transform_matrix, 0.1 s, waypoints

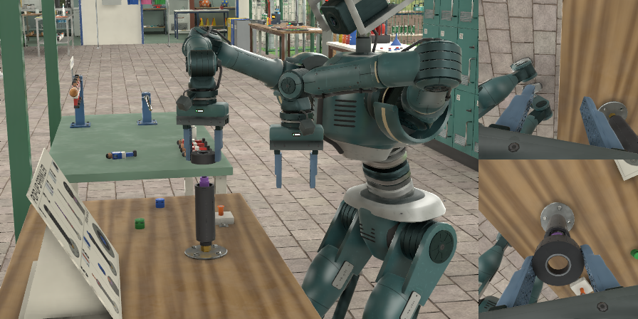R 471 -12 234, 0 -1 -100, 74 -67 0, 57. L 361 201 202, 1 0 -100, 85 -52 1, 60. Base. Camera 1274 1575 608, -48 -85 -21, -87 49 -1
right matrix: 0.674 0.739 -0.002 0.471 0.739 -0.674 -0.008 -0.012 -0.007 0.004 -1.000 0.234; gripper: 0.057
left matrix: 0.524 0.852 0.007 0.361 0.852 -0.524 0.000 0.201 0.004 0.006 -1.000 0.202; gripper: 0.060
base: 0.000 0.000 0.000

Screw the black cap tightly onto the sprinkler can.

right matrix: 0.665 0.747 0.001 0.471 0.747 -0.665 -0.002 -0.011 -0.001 0.002 -1.000 0.224; gripper: 0.051
left matrix: 0.524 0.852 0.003 0.361 0.852 -0.524 -0.004 0.201 -0.002 0.005 -1.000 0.202
